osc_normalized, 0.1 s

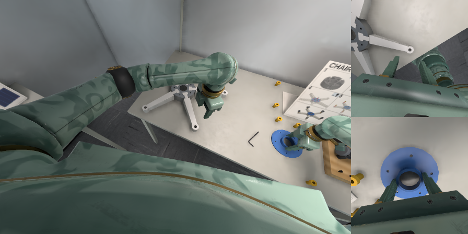R 387 -537 18, 0 1 -100, -96 28 0, 66. L 389 -57 190, 0 0 -100, -89 -46 0, 54. Base. Camera 114 12 618, 45 9 -89, 19 -98 0

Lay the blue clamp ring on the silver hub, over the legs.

[-0.024, -0.005, 0.075, 0.001, 0.001, 0.028, -0.01, 0.000, 0.000, 0.000, 0.000, 0.000, 0.000, 0.02, 0.000, 0.000, 0.000]
